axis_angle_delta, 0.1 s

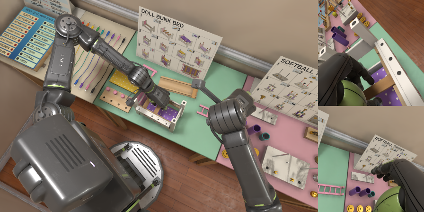R 478 -130 1206, 0 0 -100, 100 0 0, 96, tips 15 -12 123, 21 106 124, 4 106 125, -13 107 122, -28 104 102. L 382 93 910, 0 5 -100, -36 93 4, 14, tips 15 -26 124, 15 -67 125, 6 -42 72, -10 -40 64, -21 -39 57. Base. Camera 191 -137 1829, 20 24 -95, 75 -66 -1

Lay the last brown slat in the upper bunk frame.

right position: 0.0 0.0 0.0
left position: 0.0 0.0 1.4; rotation: 0.20 -0.97 0.11 0.1; thumb: 0.0 0.0 0.0; index: 0.0 0.0 0.0; middle: 0.0 -0.1 0.2; ring: 0.0 0.0 0.1; little: 0.0 0.0 0.2
base: 0.0 0.0 0.0
